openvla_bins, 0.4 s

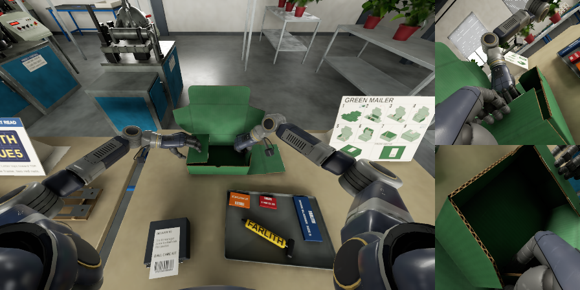R 126 37 726, 14 46 88, -99 9 11, 0, tips 15 36 125, 20 48 125, 4 48 123, -12 50 120, -27 48 108. L -116 36 645, 53 50 68, -84 42 35, 72, tips 14 -2 124, 21 -89 124, 4 -89 125, -12 -89 122, -27 -91 109. Base. Head 0 50. Camera 1378, 0 -64 -77

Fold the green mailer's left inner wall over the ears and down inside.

128 128 128 128 128 128 1 128 128 128 128 128 128 128 128 128 128 128 128 128 128 128 131 129 134 126 121 150 150 128 123 128 128 135 128 128 133 128 128 134 128 128 133 129 128 128 128 128 128
